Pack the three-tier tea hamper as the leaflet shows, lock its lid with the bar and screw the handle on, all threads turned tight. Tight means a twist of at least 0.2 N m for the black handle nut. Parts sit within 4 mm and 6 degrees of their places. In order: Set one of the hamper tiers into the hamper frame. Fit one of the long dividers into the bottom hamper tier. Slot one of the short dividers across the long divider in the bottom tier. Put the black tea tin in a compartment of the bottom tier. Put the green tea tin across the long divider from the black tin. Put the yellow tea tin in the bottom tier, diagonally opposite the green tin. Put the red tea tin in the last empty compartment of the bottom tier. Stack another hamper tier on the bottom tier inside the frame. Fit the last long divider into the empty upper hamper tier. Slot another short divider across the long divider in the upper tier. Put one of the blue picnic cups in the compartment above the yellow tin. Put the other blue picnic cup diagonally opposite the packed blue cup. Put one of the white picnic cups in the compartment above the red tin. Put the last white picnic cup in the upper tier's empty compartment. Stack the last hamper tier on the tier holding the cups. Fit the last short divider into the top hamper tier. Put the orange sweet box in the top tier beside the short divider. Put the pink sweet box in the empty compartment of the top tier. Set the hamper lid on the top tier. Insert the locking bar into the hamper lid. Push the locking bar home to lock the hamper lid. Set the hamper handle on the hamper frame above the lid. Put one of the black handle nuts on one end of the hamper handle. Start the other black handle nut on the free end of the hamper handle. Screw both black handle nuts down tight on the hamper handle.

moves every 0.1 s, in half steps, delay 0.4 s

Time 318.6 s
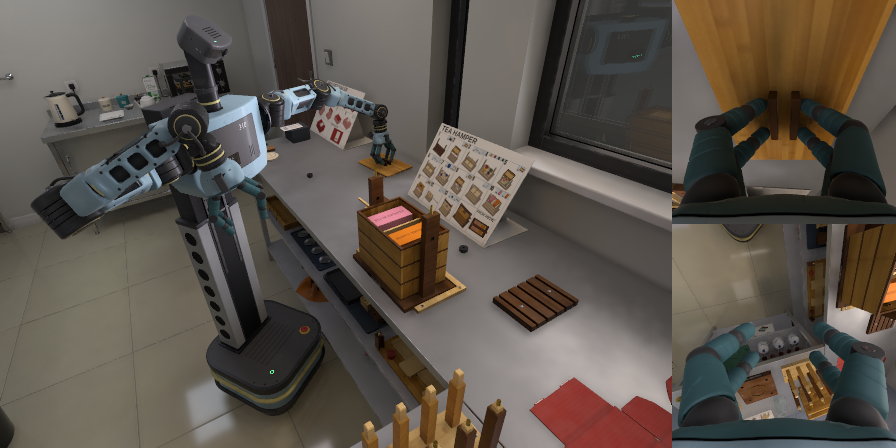C533 R445606421525597504591475532059t518462631i519538631m481538631r481462631e364587410 L541684659509599486583500556032t519523631i519475631m481476631r481523631e473599638

L492462473496500499500t500490497i500514495m500516495r500484495
L486434439497500497500t500480493i500527488m500530487r500469487
L477408406495500497500t500476490i500532483m500534483r500464482
L471392380495500497500t500482494i500525488m500521490r500478490e410478540
L468384367493500496500t500490497i500513494m500517492r500483492
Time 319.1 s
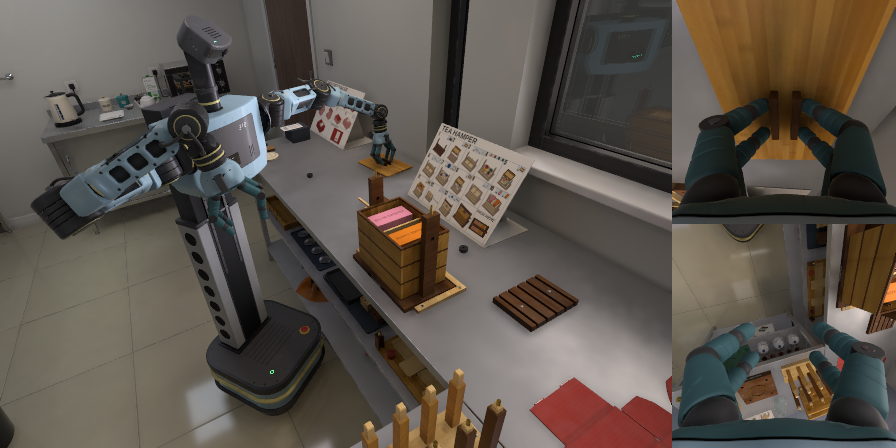C533 R445606421525597504592476532059t518462631i519538631m481538631r481462631e364587410 L541684659509599486583501556030t519525631i519478631m481476631r481524631e473599638

L469388365492500498500t500510506i500487508m500489507r500510506
L477418400492502498500t500505505i500491507m500494506r500505505
L486450439t500503504i500494506m500496505r500503504
Lt500498501i500499503m500501502
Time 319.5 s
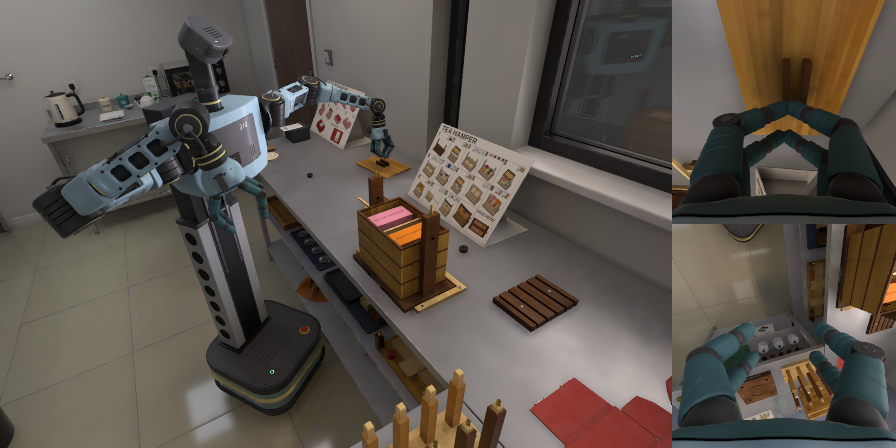C533 R445606422524597504592476532059t518462631i519538631m481538631r481462631e364587410 L539673648510598484583501556000t519509625i519498623m481495625r481505625e461594644

L496492493498500501500t500495500i500503501m500504500r500497501
Lt500495500i500505500m500505500r500496500
Lt500495500i500505500m500505500r500495500
Lt500495500
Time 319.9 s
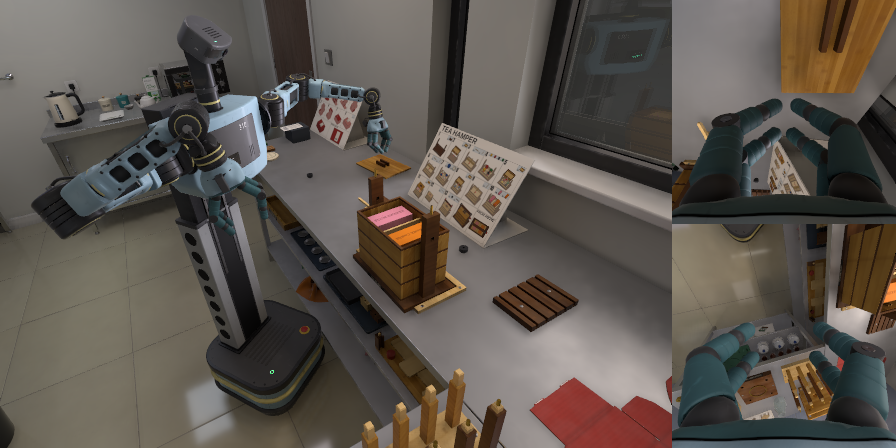C533 R445606421524597504592476532059t518462631i519538631m481538631r481462631e364587410 L535659630512597481583500555008t519514631i519490630m481489631r481510630e453593646

L499502506502500500500t500508500i500490500m500490500r500509500
L502514527505500503500t500519500i500478500m500478500r500521500
L507528555513500507500t500525499i500474499m500474499r500525499
L514546588518500511500
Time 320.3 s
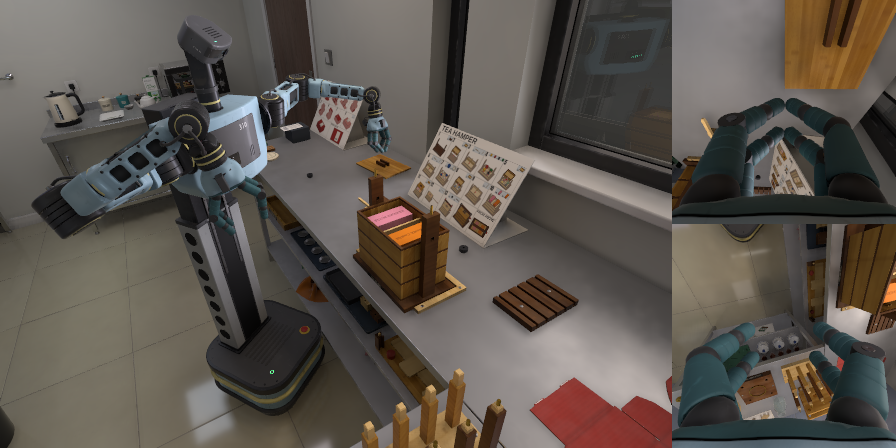C533 R445606422525597504592476532059t518462631i519538631m481538631r481462631e364587410 L535658630512597480583501555000t519508631i519494631m481493631r481507631e453592647

L519560609523500514500
L520568620525500514500t500503500r500505500
L518568611526500512500
L512560585520500509500
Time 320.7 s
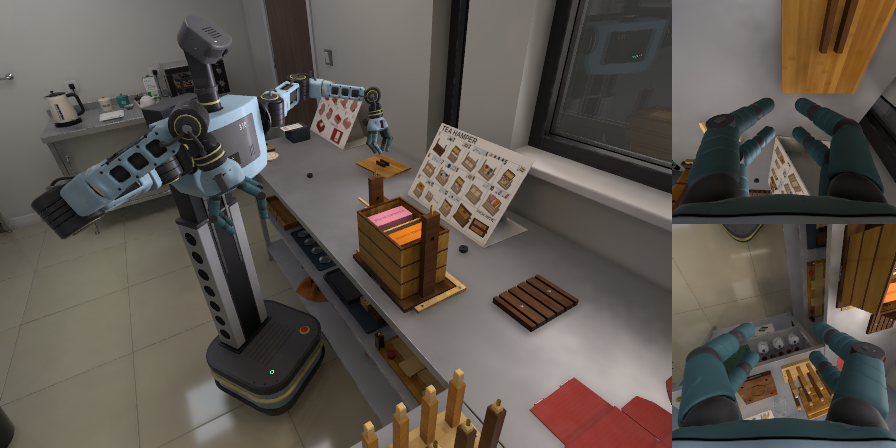C533 R445606422525597504592476532059t518462631i519538631m481538631r481462631e364587410 L535660633510598482583502555029t519523632i519478632m481478632r481522632e454592646

L505550555515500506500
L501532529
L499516512
hold
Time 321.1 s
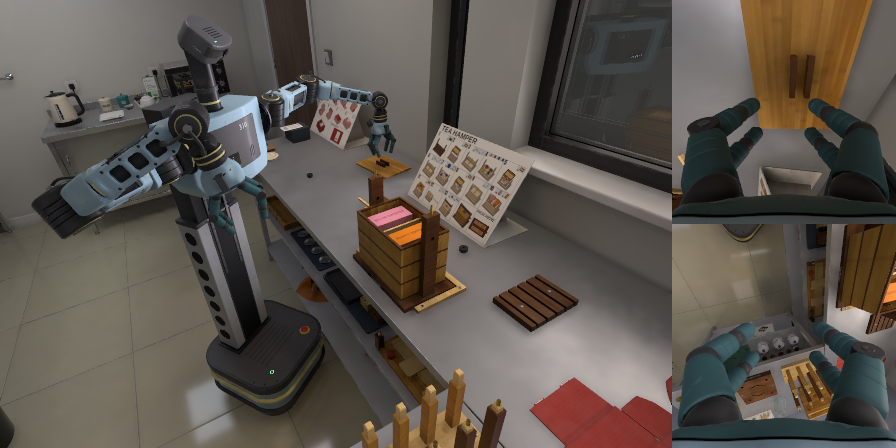C533 R446606422525597504592476532059t518462631i519538631m481538631r481462631e364587410 L539670650502600493583502556050t519533631i519467631m481467631r481533631e464594643

hold
hold
L497518497t500495500i500505500m500505500r500495500
L495536495
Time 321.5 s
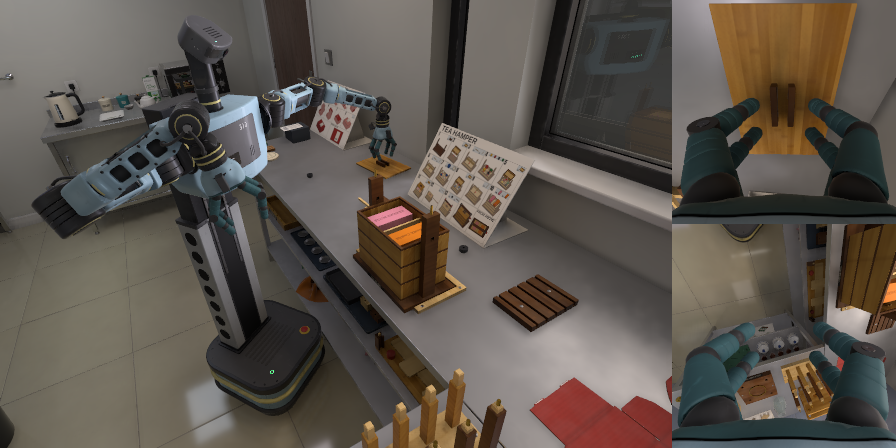C533 R446606422525597504592476532059t518462631i519538631m481538631r481462631e364587410 L539676657499600499583501556050t519533631i519467631m481467631r481533631e469596640

L495548495t500495500r500495500
L497548497t500495500i500505500m500505500r500495500
L496532499t500495500i500505500m500505500r500495500
L498518500t500495500m500505500r500495500
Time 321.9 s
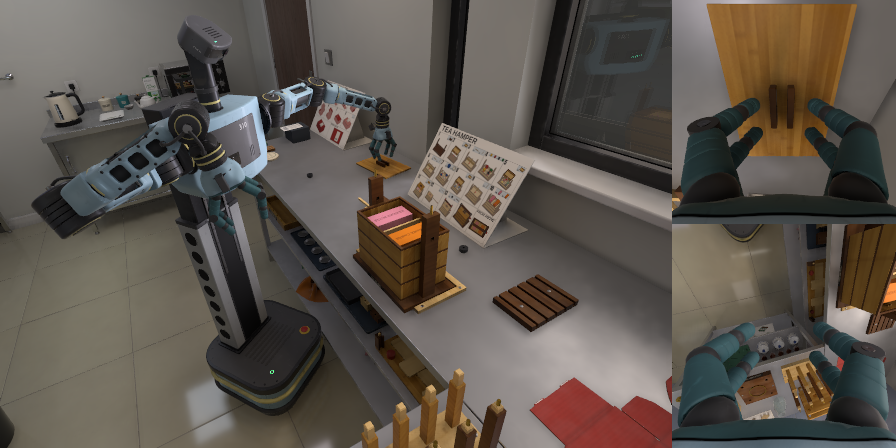C533 R445606422525597504592476532059t518462631i519538631m481538631r481462631e364587410 L539678657500600500583500556046t519531631i519468631m481468631r481532631e470596640

Lt500495500i500505500m500505500r500495500
Lt500495500i500504500m500505500r500494500
Lt500495500i500504500m500505500r500495500
Lt500499500i500501500m500501500r500499500
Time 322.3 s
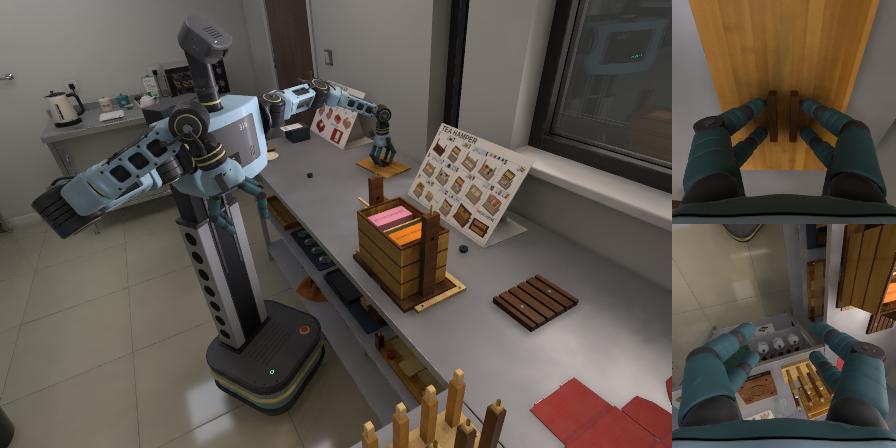C533 R446606422525597504592476532059t518462631i519538631m481538631r481462631e364587410 L539685656500600500583501556035t519525631i519474631m481474631r481526631e472598638

Lt500490496i500516495m500516495r500484494
Lt500480491i500531486m500530486r500470485
Lt500473487i500540478m500540478r500460477
Lm500539478r500462478
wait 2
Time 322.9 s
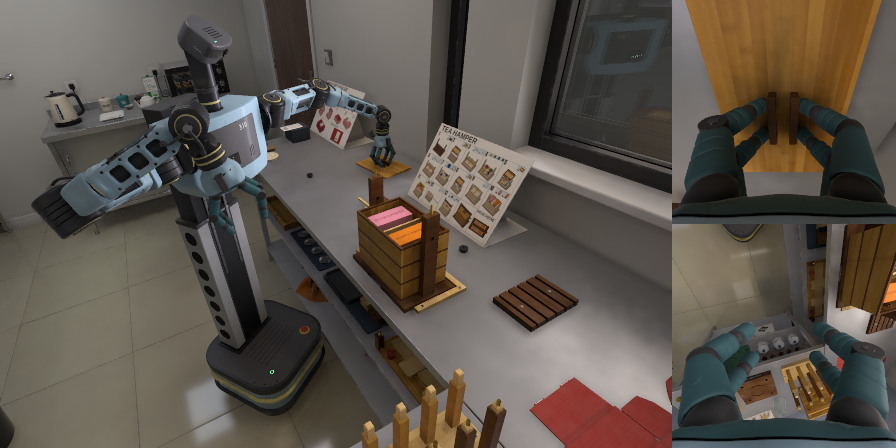C533 R445606422525597504592476532059t518462631i519538631m481538631r481462631e364587410 L539685656500600500583500556026t519520631i519478631m481478631r481520631e472598638

R496496499 L496492499
R496482499e500482500 L496478499e498482501
R496462499e502464500 L498460500e498464501
R496444499e504448499 L498440500e498450501
R496436499e504444499 L498430500e495444503
R496438499e504444499 L496432499e495444503
R496444499e502446499 L496438499e498446501
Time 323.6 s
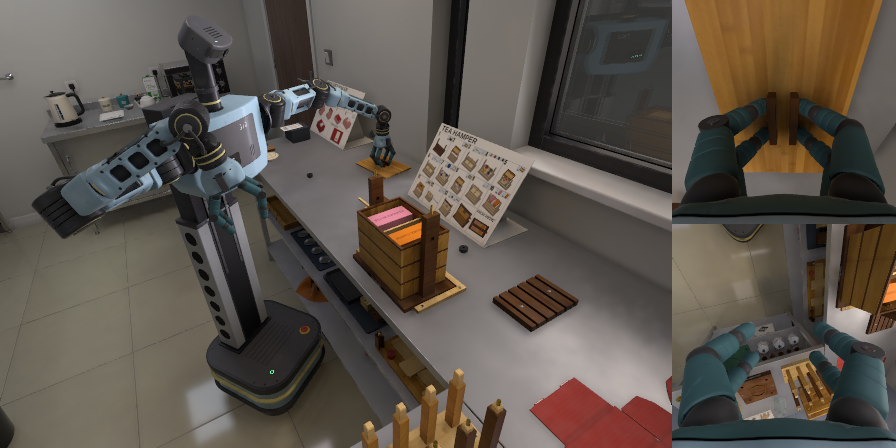C533 R446605422524597504592476532059t518462631i519538631m481538631r481462631e364587410 L539685656500600500583501556025t519519630i519478631m481478631r481520631e472597638

R497458497e496450499 L496454499e505448497
hold
hold
R496498499
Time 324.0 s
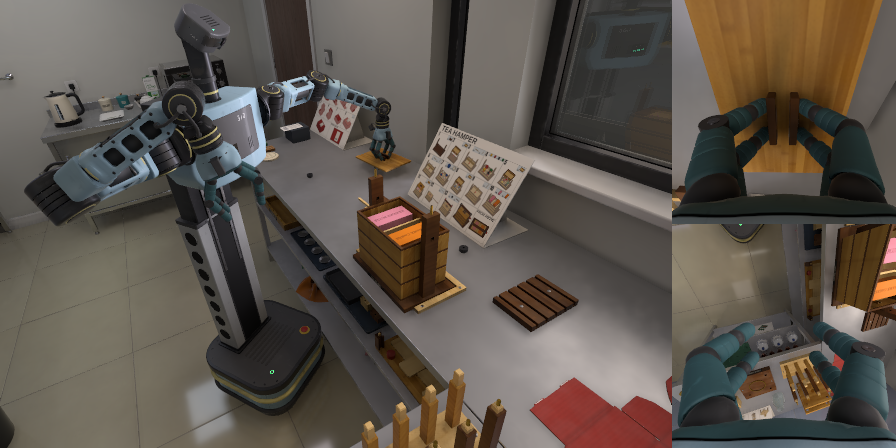C533 R446596422525597504592476532059t518462631i519538631m481538631r481462631e365579410 L539676656500600500583500555025t519519630i519478631m481478631r481520631e471589639

hold
hold
L495476486
L491456469
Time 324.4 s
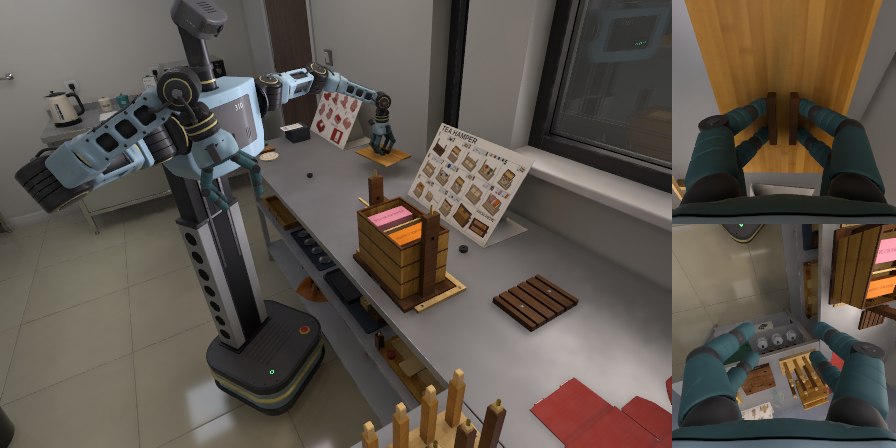C533 R446591422524597504592476532059t518462631i519538631m481538631r481462631e364572410 L539671656500600500583500556025t519519630i519478631m481478631r481520631e472583638

L485430433497500497500
L478412396495500497500
L472400368493500496500
L469394355490500498500
L469392348490500498500e461490515
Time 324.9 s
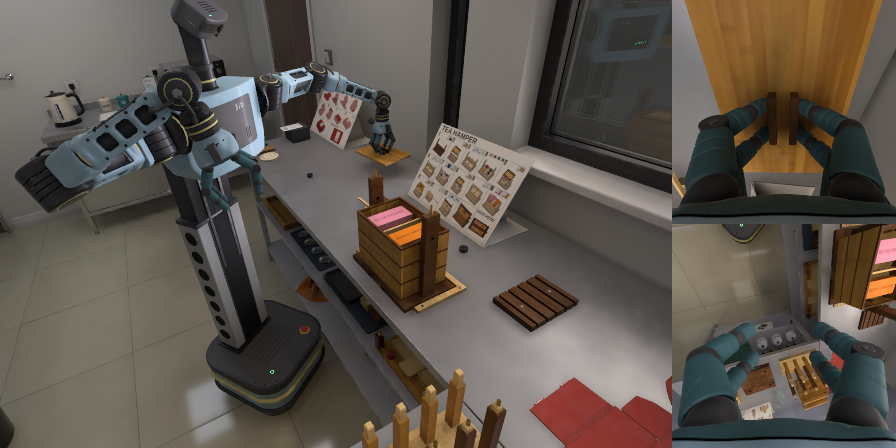C533 R446591422524597504592476532059t518462631i519538631m481538631r481462631e364572410 L539667654500600500583500556025t519519630i519478631m481478631r481520631e469581640

L467392346490500498500e473498510
L465394346490500498500
L465394346488500497500
L465394346488500497500
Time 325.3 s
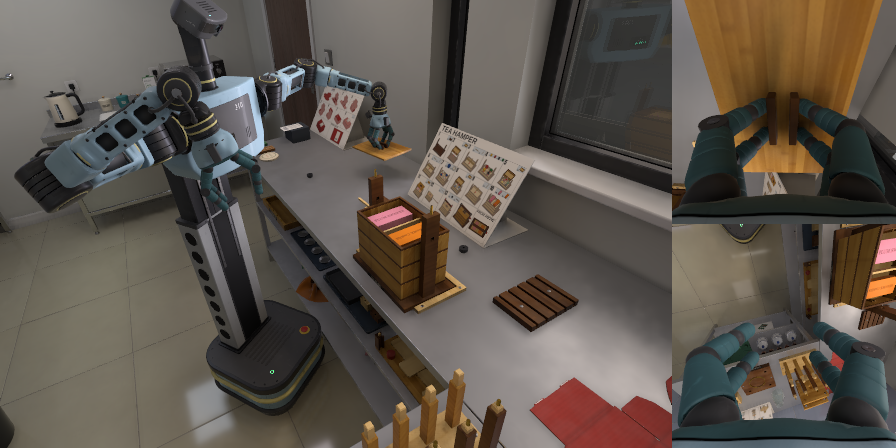C533 R445591422524597504592476532059t518462631i519538631m481538631r481462631e364572410 L536655638502600497583500556025t519519630i519478631m481478631r481520631e461578644

L465394346488500499500
L465394346490502500500
L466394344490502500500
L466396344490502498500
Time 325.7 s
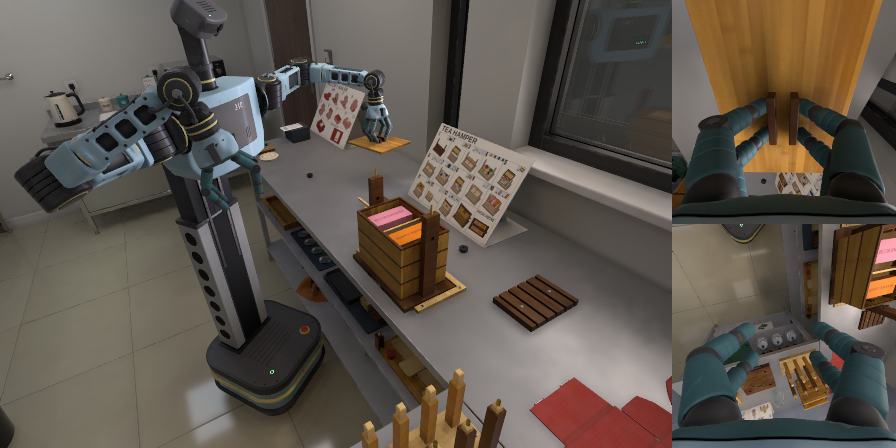C533 R446591422524597504592476532059t518462631i519538631m481538631r481462631e364572410 L531639614504600493583501556025t519519630i519478631m481478631r481520631e457578645

L466396344488500497500
L465396346488500497500
L466396350488500497500
L468408367
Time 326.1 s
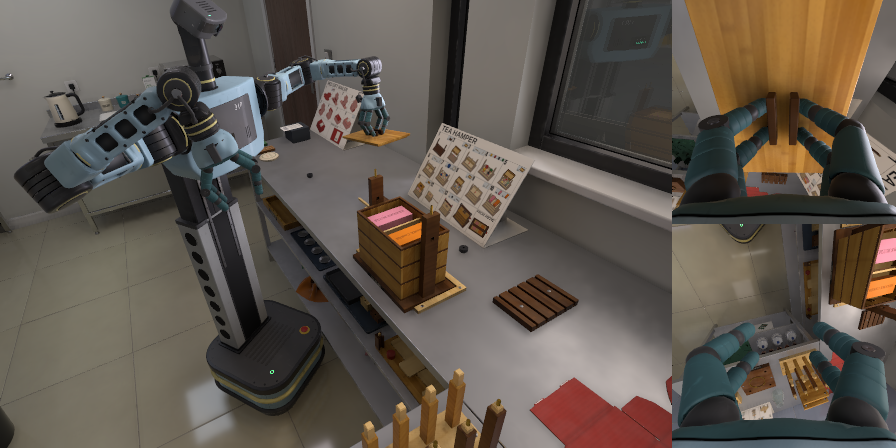C533 R445591422524597504592476532059t518462631i519538631m481538631r481462631e364572410 L526623591505599488583502556025t519519630i519478631m481478631r481520631e463578643

L473424389492502498500e573484435
L481450427
hold
hold
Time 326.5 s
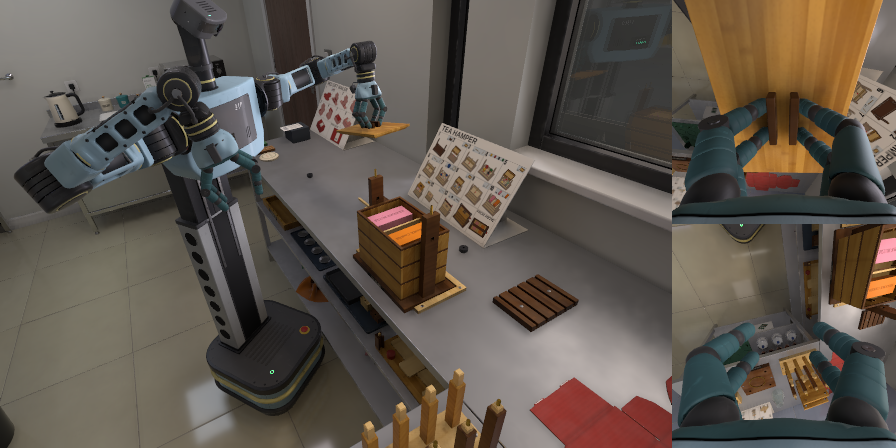C533 R445591422524597504592476532059t518462631i519538631m481538631r481462631e364572410 L522608567507598483583503556025t519519630i519478631m481478631r481520631e476577636

hold
hold
hold
hold
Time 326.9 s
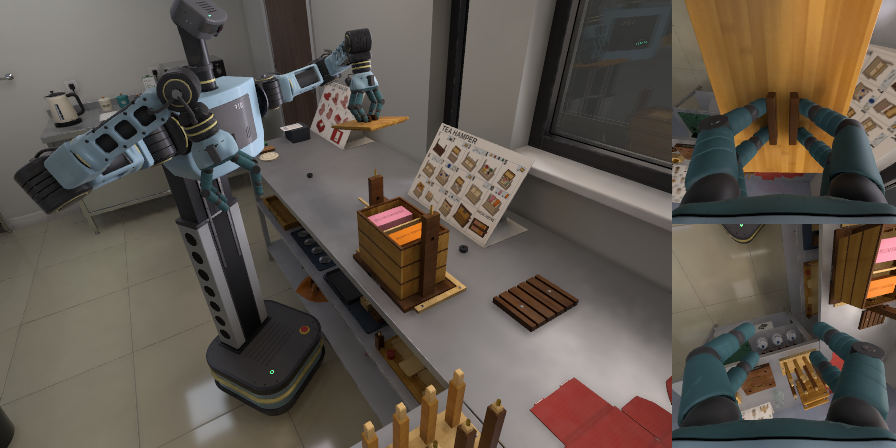C533 R446591421524597504592476532059t518462631i519538631m481538631r481462631e364572410 L519598553508598480583504555025t519519630i519478631m481478631r481520631e485575628

hold
hold
L498498501
hold
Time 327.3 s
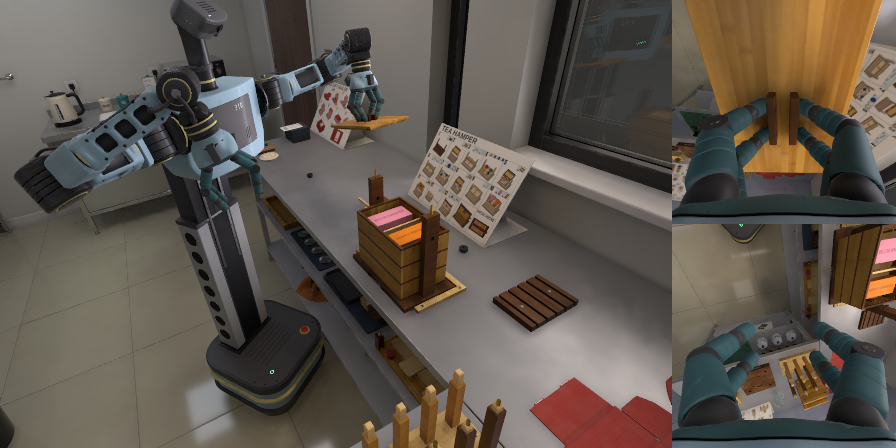C533 R445591422525597504592476532059t518462631i519538631m481538631r481462631e364572410 L518598553508598480583505555025t519519630i519478631m481478631r481520631e485575627

hold
B501499501
Lt500476489i500539477m500539477r500463479 B504495502
B509488504
B515481507
B520475510
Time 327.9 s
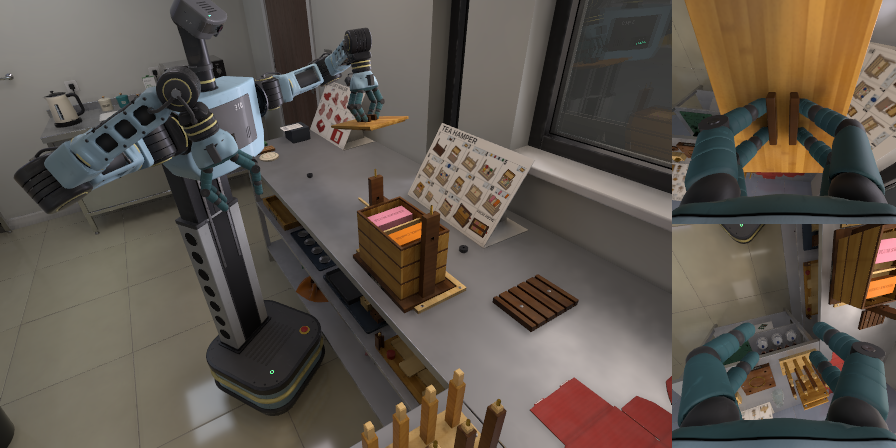C533 R445591422525597504592476532059t518462631i519538631m481538631r481462631e364572410 L519598552508598480583505555025t519519630i519478631m481478631r481520631e485575627

B525470512
B529464514
B534459515
B537454517
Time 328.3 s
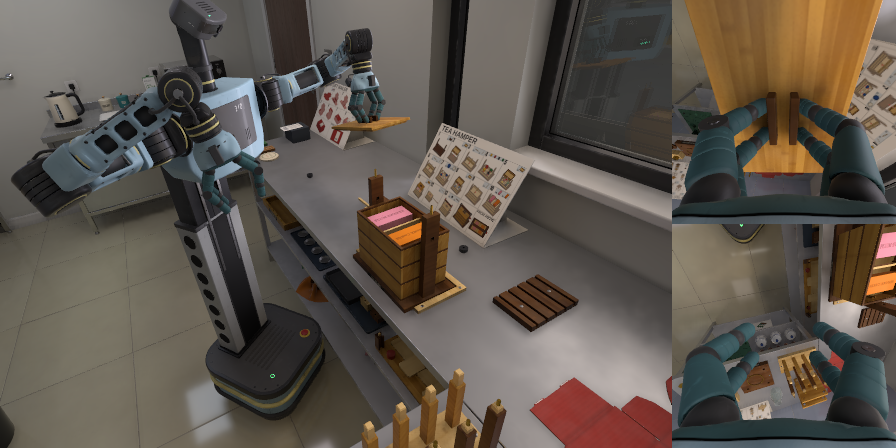C533 R448591416525597504591476534059t518462631i519538631m481538631r481462631e367572404 L519598548508598480583505556025t519519630i519478631m481478631r481520631e485575623

B541451519
B543448521
B545445521
B547443522
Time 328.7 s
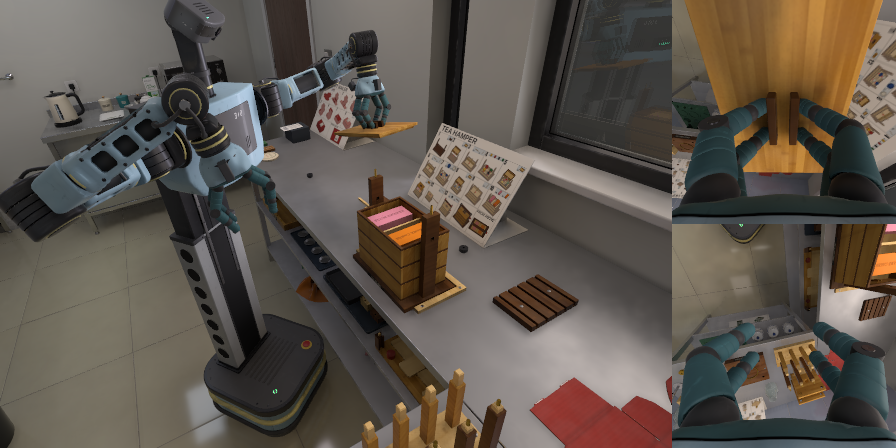C533 R457591399524597505590476537059t518462631i519538631m481538631r481462631e375572386 L523598534509598480580505559025t519519630i519478631m481478631r481520631e485575609

B548442523
B549441523
B548441522
B548443522
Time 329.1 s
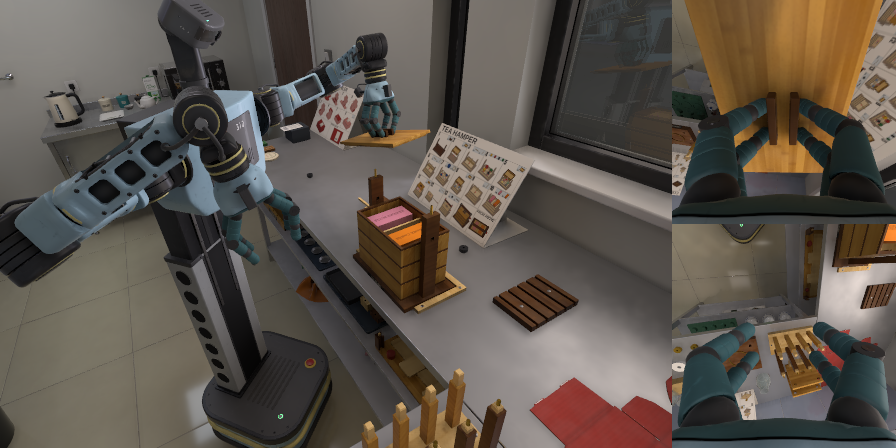C533 R470591375524597507587476542059t518462631i519538631m481538631r481462631e389572358 L528598514510598481577505564025t519519630i519478631m481478631r481520631e486575587

B546445522
B544447521
B541449519
B539453518
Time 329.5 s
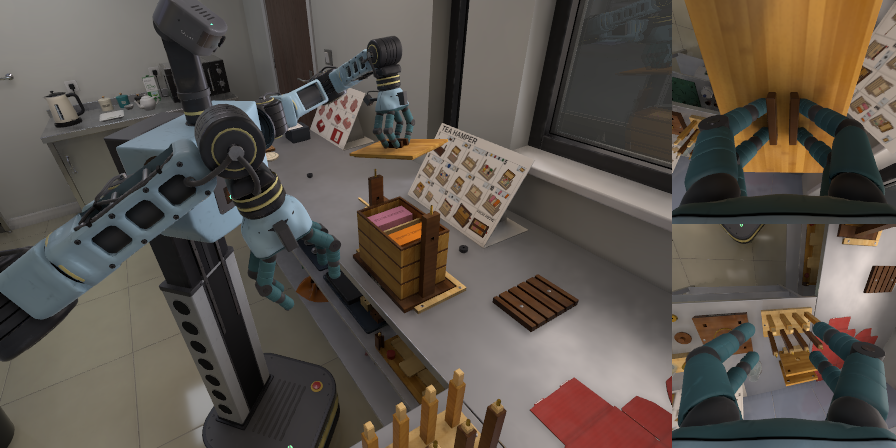C533 R488591347523597508584476548059t518462631i519538631m481538631r481462631e411572321 L536598489511598482572505569025t519519630i519478631m481478631r481520631e490575557

B535457517
B531462515
B526468512
B522474510
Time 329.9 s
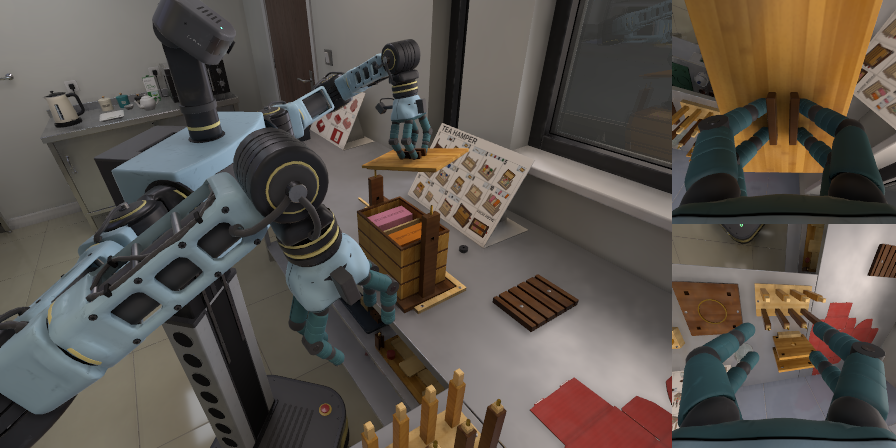C533 R502591328523597510581476553059t518462631i519538631m481538631r481462631e424572301 L543598473512598482568505573025t519519630i519478631m481478631r481520631e492575541

B517479508
B512485506
B506492503
hold
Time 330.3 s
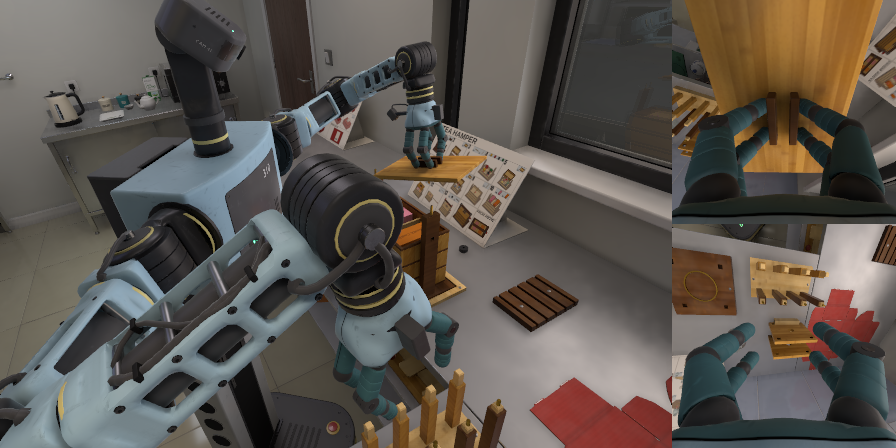C533 R514592314522597511579475556059t518462631i519538631m481538631r481462631e438572283 L549598459513598483565505576025t519519630i519478631m481478631r481520631e496575525

hold
hold
hold
hold
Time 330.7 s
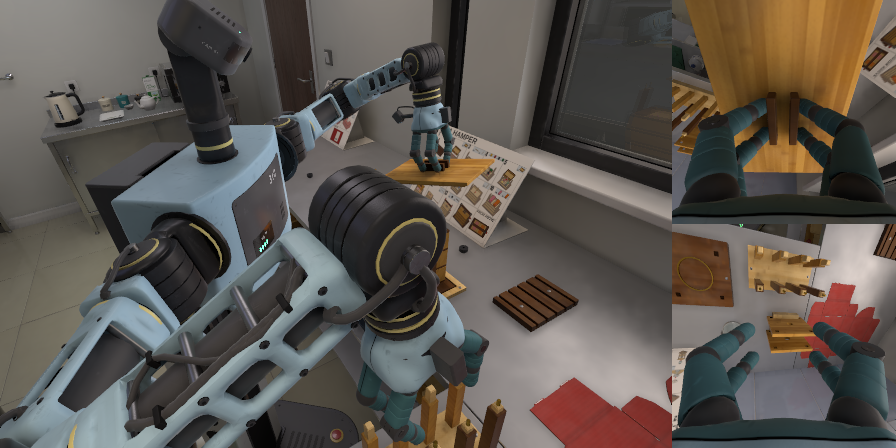C533 R519591309522597511579475557059t518462631i519538631m481538631r481462631e444572275 L551598455513598483564505577025t519519630i519478631m481478631r481520631e497575518

hold
hold
hold
hold
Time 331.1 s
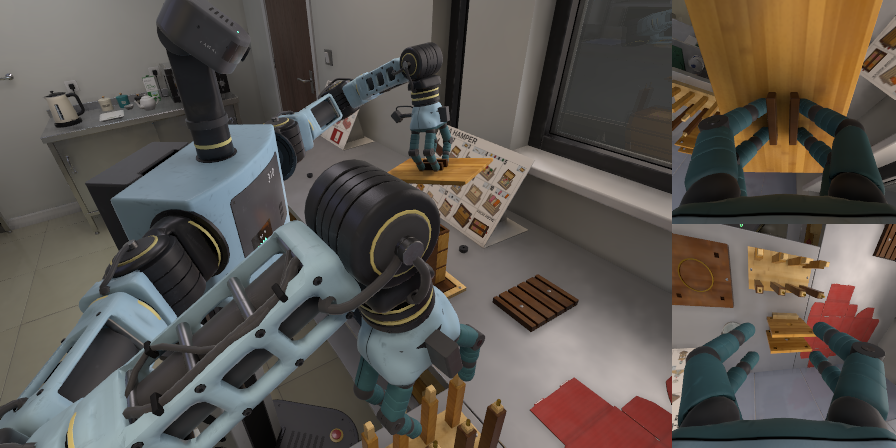C533 R518591310522597511579476557059t518462631i519538631m481538631r481462631e444572275 L551598456513598483564505577025t519519630i519478631m481478631r481520631e498575518

hold
hold
hold
L478500513507514504500
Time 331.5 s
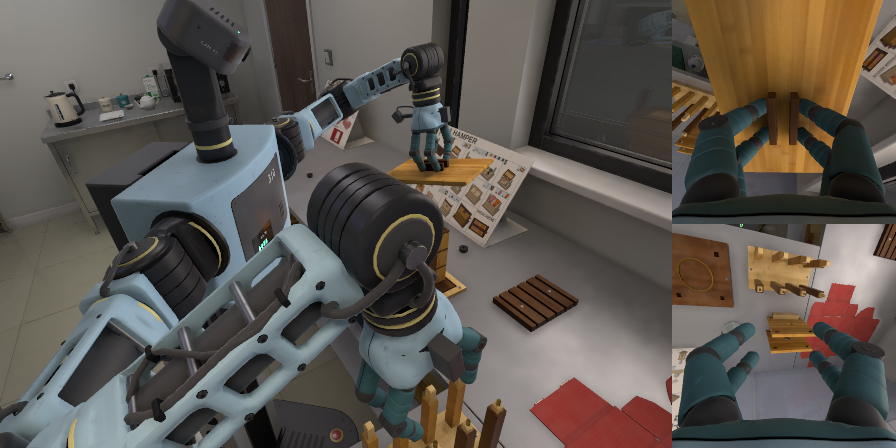C533 R518591309522597511579476557059t518462631i519538631m481538631r481462631e444572275 L551598456513598483564505577025t519519630i519478631m481478631r481520631e498575518

L456506528515528508500
L429524549523548514500
L412546559527558515500
L416582558527556515500
